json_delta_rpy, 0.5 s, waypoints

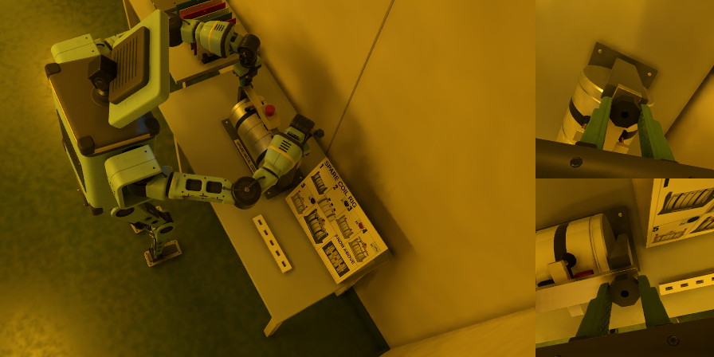R 569 -318 282, 0 0 -100, -1 -100 0, 31. L 568 67 283, 0 0 -100, 98 21 0, 31. Base. Camera -57 -943 1826, 28 34 -90, 87 -48 9

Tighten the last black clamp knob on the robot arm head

{"right": {"position": {"x": 0.1, "y": -0.1, "z": 0.0}, "rotation": {"roll": 0.0, "pitch": 0.0, "yaw": -27.5}, "grip": 0.00}, "left": {"position": {"x": -0.8, "y": -0.7, "z": 0.0}, "rotation": {"roll": 0.0, "pitch": -0.1, "yaw": -27.4}, "grip": 0.00}, "base": {"forward": -0.1, "left": -0.1, "turn_left": 0.0}}
